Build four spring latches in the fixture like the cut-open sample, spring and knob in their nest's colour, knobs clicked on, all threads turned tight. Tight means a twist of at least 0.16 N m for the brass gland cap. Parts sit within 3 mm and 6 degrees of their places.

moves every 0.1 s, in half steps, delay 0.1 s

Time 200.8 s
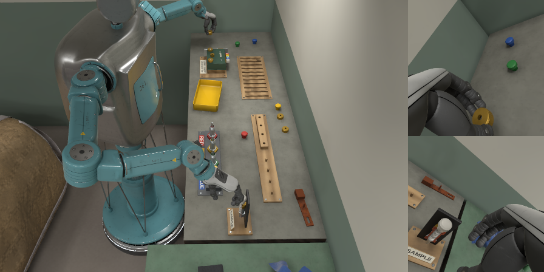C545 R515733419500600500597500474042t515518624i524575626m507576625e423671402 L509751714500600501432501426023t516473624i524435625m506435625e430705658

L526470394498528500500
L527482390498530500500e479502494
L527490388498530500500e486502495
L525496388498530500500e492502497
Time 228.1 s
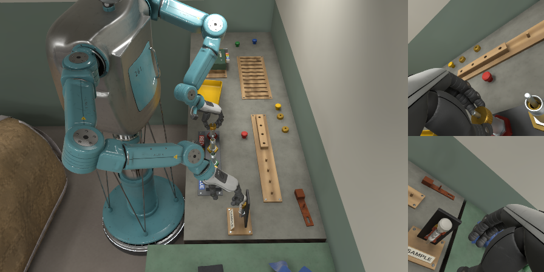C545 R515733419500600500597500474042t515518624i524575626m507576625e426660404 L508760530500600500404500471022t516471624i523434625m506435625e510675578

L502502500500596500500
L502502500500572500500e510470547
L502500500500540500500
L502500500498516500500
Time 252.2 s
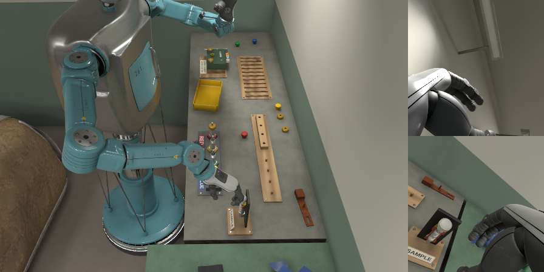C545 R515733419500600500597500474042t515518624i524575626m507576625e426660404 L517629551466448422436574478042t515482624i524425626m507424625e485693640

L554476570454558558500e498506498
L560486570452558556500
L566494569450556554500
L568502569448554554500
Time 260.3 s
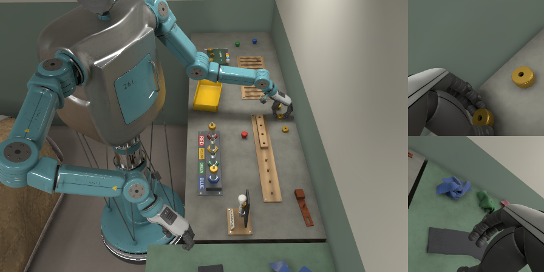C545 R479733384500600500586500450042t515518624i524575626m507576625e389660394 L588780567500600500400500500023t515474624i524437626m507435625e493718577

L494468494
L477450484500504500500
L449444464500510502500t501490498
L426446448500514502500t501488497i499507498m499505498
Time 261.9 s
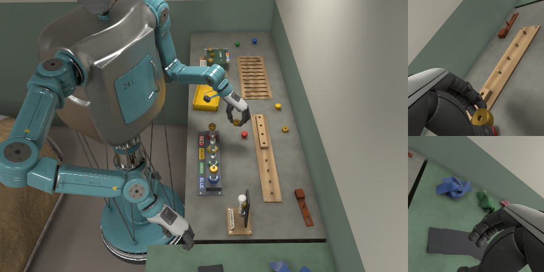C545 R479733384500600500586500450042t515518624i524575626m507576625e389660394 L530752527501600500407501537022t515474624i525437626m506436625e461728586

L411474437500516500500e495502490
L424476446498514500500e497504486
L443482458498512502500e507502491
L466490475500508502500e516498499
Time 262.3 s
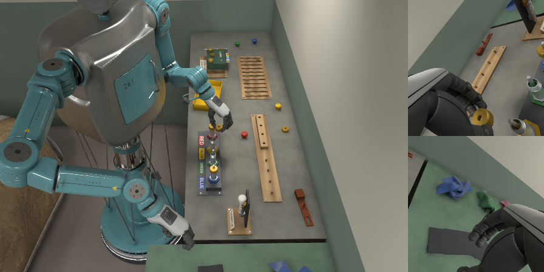C545 R479733384500600500586500450042t515518624i524575626m507576625e390660394 L512747514501600500412501547022t515474624i525437626m506436625e460729585

L485496489e510498501
hold
hold
hold
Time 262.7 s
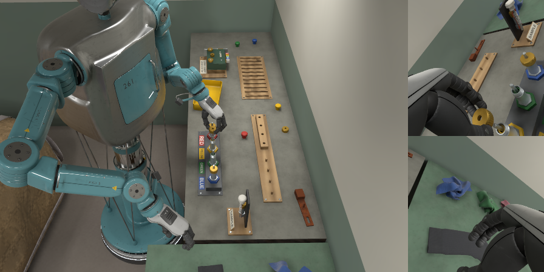C545 R479733384500600500586500450042t515518624i524575626m507576625e390660394 L508746511500600500413500550022t515474624i525437626m506436625e462728584

L502514500
L500526500502500498500
L500530500504500498500
L498526500
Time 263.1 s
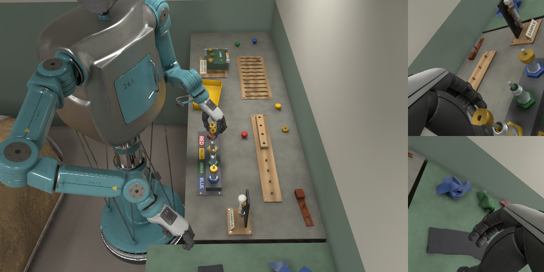C545 R479733384500600500586500450042t515518624i524575626m507576625e390660394 L508749511501600501413500550022t515474624i525437626m506436625e461728585

L500522500
L500522500
L500520500
L500518500
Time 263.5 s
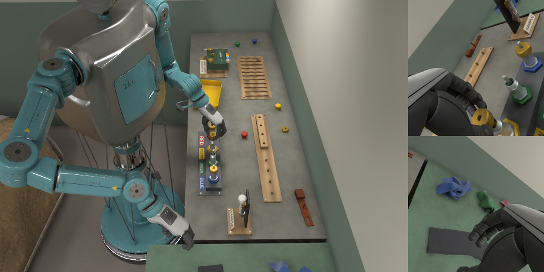C545 R479733384500600500586500450042t515518624i524575626m507576625e390660394 L508754511501600502413500550022t515474624i525437626m506436625e460728586

L500510500
hold
hold
L498508500
L498516500
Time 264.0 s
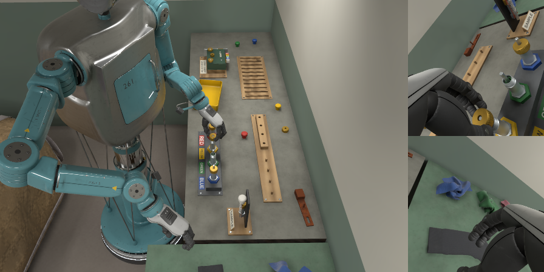C545 R479733384500600500586500450042t515518624i524575626m507576625e389660394 L508756511501600502413500550022t515474624i525437626m506436625e459728587

L500518500
L500514500
hold
L500502500
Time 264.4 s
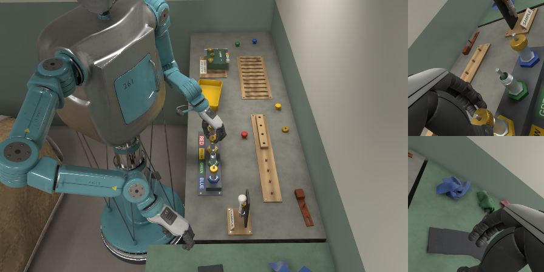C545 R479733384500600500586500450042t515518624i524575626m507576625e389660394 L508759511501600502413500550022t515474624i525437626m506436625e458728588

hold
hold
L500502500500526500500t503484496i498509498m500506498
L500502500500554500500t503483495i498509497m500507497
L500502500500584500500
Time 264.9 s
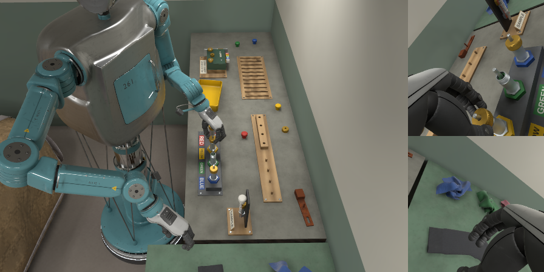C545 R479733384500600500586500450042t515518624i524575626m507576625e390660394 L508759510501600501420500560022t516474624i524438626m506436625e460728589

L498502500500604500500
L498502500500616500500
L498502500500618502500
L500502502500616502500
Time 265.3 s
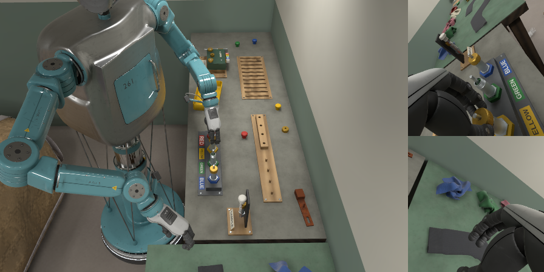C545 R479733385500600500586500450042t515518624i524575626m507576625e390660394 L507759510503600501481500598022t517474624i524438625m506437625e481718602

L502502502500616502500e588454471
L500502502500616502500t500483496m500506498
L500502502498618502500
L500500502498618502500
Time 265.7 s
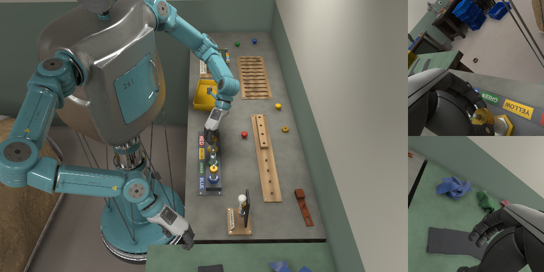C545 R479733384500600500586500450042t515518624i524575626m507576625e390660394 L507760511502600499558499581022t517474624i524437625m506437625e500708598

L500502500500618502500
L500502500502618500500
L500502500500616500500
L500502500500616500500
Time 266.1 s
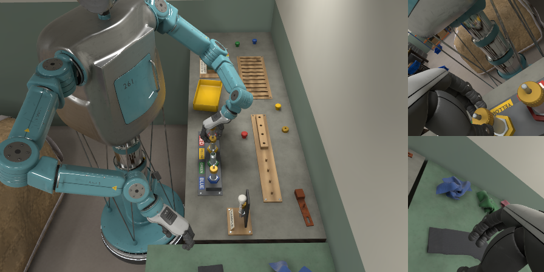C545 R479733384500600500586500450042t515518624i524575626m507576625e390660394 L507760511500600498599500511022t516473624i524437625m506437625e509704579

L500500500500618500500e529456409
L502500498500618500500e537434415
L502502498500616498500e536422417
L502502498500616498500e522426424
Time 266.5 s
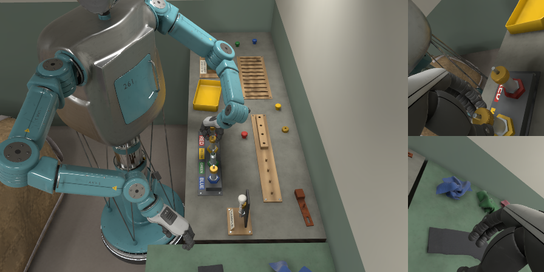C545 R479733385500600500586500450042t515518624i524575626m507576625e390660394 L507760511498600498576500435022t516473624i524437626m506437625e515696561

L502500500502614498500e511438435
L502502500502598500500e506450449
L502502500500574500500t499484495
L502500498500542500500
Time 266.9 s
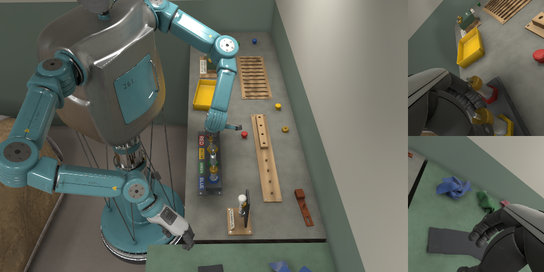C545 R479733384500600500586500450042t515518624i524575626m507576625e390660394 L508760511498600500512501401022t516473624i524437626m506436625e518683548

hold
L500502500
hold
hold
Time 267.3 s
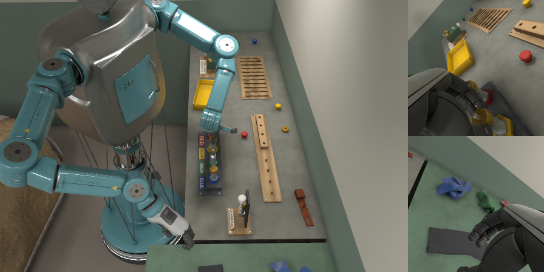C545 R479733384500600500586500450042t515518624i524575626m507576625e389660394 L508760511498600501500501400022t515473624i524437625m506436625e519681546

hold
L500502498500498500500t501492498i499505499m500504499
L500502498500496500500t501500500i500500501m500501500
L500500500500490500500t500501500i500499500m500499500
L500502500500480500500t500502500i500499500m500498500
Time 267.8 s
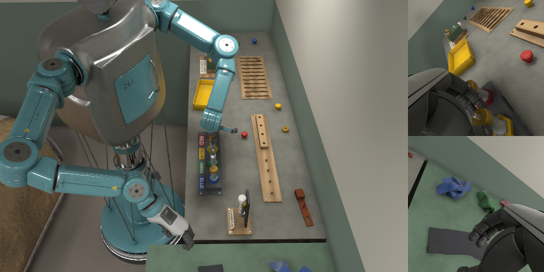C545 R479733385500600500586500450042t515518624i524575626m507576625e389660394 L508760511498600501502501400024t515474624i525436626m506435626e518681546

L500502500500462500500t500502500i500498499m500498500e503502508
L500502498500440500500t500502500i500497500m500497500
L500500498500412498500t500503500i500496500m500497500
L500500500500392498500t500502500i500496500
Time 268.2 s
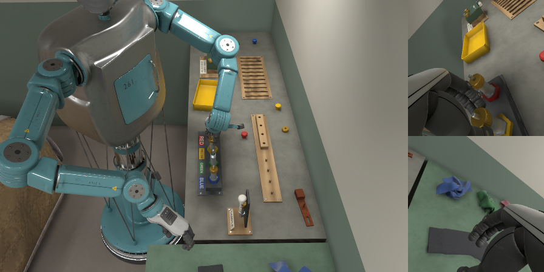C545 R479733384500600500586500450042t515518624i524575626m507576625e389660394 L508760511498600500535501406029t515476624i525433626m506432626e519682548

L500500500500382498500t500501500e511514563
L500502500500380500500t500499500i499498500m500499500
L500500500500378500500e511508589
L500500500500378500500t501499500
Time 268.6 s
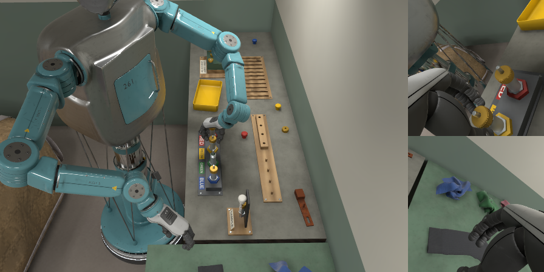C545 R479733384500600500586500450042t515518624i524575626m507576625e389660394 L508760511500600500593500464033t514477624i524430626m506430626e521686560

L500500500500380500500
L500500502500380500500e495500609
L500500502500380500500
L500500500498380500500
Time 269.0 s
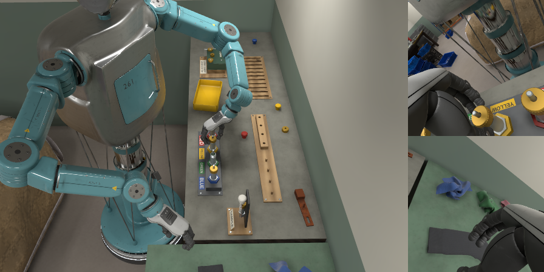C545 R479733384500600500586500450042t515518624i524575626m507576625e389660394 L508760511501600501588499548032t515477624i524430626m506430626e521687581

L498500500498390500500e475502584
L496498500498402500500e460526573
L496498498498406500500e441556563
L498500500498404500500e432568550
